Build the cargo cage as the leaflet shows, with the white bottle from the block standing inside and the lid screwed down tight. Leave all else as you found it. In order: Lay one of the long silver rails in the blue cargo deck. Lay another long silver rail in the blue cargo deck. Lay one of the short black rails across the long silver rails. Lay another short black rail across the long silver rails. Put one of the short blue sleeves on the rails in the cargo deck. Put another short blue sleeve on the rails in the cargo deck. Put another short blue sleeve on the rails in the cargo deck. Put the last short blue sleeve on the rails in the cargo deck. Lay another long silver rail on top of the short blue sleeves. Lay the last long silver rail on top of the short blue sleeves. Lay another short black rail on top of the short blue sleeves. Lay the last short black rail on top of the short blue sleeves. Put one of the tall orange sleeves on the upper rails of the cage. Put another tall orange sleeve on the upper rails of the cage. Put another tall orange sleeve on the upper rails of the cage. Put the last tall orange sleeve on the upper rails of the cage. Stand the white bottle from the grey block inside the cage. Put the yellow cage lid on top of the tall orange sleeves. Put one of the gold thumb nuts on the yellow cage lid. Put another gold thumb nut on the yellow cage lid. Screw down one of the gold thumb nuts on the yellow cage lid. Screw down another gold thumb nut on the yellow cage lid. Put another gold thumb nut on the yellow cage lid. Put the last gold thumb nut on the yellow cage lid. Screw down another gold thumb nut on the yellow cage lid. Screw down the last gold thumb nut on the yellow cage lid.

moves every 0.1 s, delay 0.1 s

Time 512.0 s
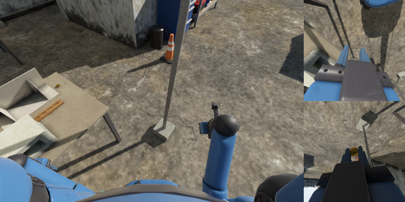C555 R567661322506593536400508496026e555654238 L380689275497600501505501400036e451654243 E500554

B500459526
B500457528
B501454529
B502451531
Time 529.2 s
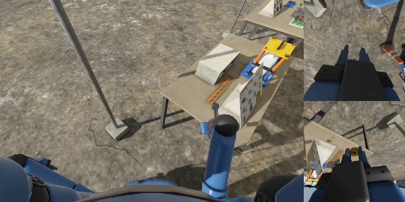C555 R567661323506593536400508496026e558654238 L380689275497600501505501400036e454654243 E500554

B494438515
B494438515
B494438514
B494437514
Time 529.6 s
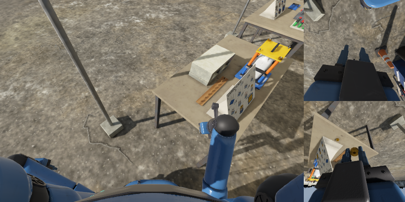C555 R567661323506593536400508496026e554654238 L380689275497600501505501400036e451654243 E500554

B494437515
B493438515
B493438515
B494439515
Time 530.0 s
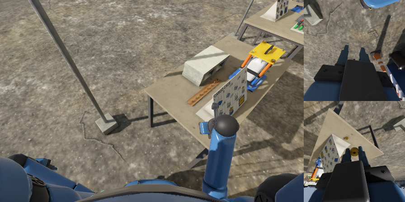C555 R567661322506593535400508496026e554654238 L380689275497600501505501400036e451654243 E500554

B494439515
B494440514
B494440514
B494441514
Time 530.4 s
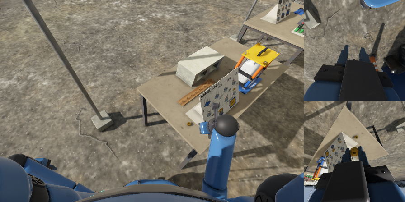C555 R567661322506593535400508496026e554654238 L380689275497600501505501400036e451654243 E500554

B493441514
B494442513
B494444513
B494445513
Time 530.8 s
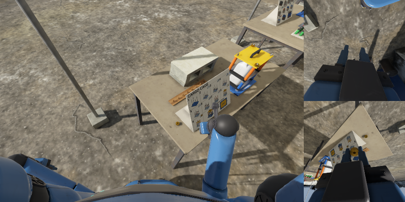C555 R567661323506593536400508496026e554654238 L380689275497600501505501400036e451654244 E500554

B494446513
B495447513
B495449513
B495450512
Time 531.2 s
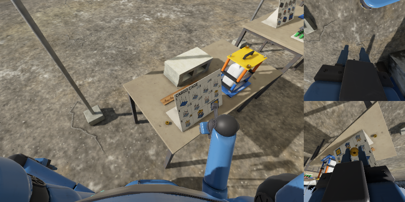C555 R567661322506593536400508496026e554654238 L380689275497600501505501400036e451654243 E500554

B495451511
B495453511
B495455511
B495456510
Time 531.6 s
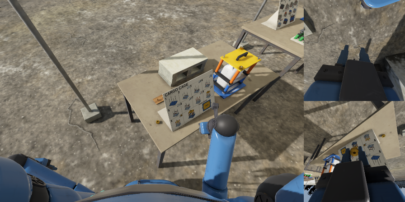C555 R567661322506593535400508496026e554654238 L380689275497600501505501400036e451654243 E500554

B496458510
B496460510
B496462509
B496464508
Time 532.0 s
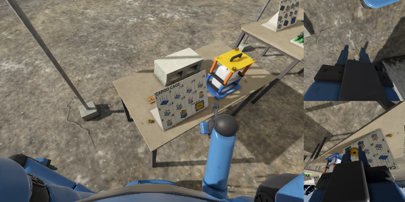C555 R567661322506593536400508496026e554654238 L380689275497600501505501400036e451654243 E500554

B496466508
B496468508
B497470507
B497472507
